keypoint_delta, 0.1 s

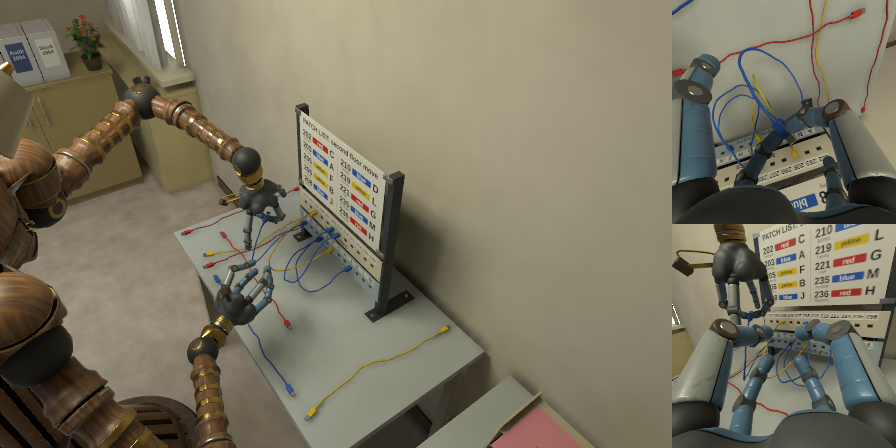R -214 1028 963, 44 -17 88, 64 75 -18, 50, tips 0 -35 179, 35 0 179, 0 35 179, -35 0 179. L -217 1008 1190, 9 97 24, -90 -2 44, 9, tips 0 14 162, 116 0 177, 0 -15 161, -115 0 177. Base. Camera 2049, 1 65 76, 100 -2 0

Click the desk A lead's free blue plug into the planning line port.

R470508545486489497486478509t500500500i500500500m500500500r500500500 L493500508509498505494497516t500492494i500500500m500513491 B500500500
